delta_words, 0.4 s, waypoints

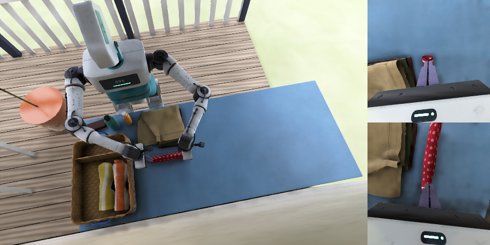R -235 1207 243, 20 98 4, 18 0 -98, 2. L -19 1209 281, 0 100 0, 17 0 -98, 2. Base. Camera 1296, -3 93 37, 100 3 0

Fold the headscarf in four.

R right 5 down 24 near 25 tipaway 0 close 2 L right 3 down 24 near 25 tipaway 0 close 2
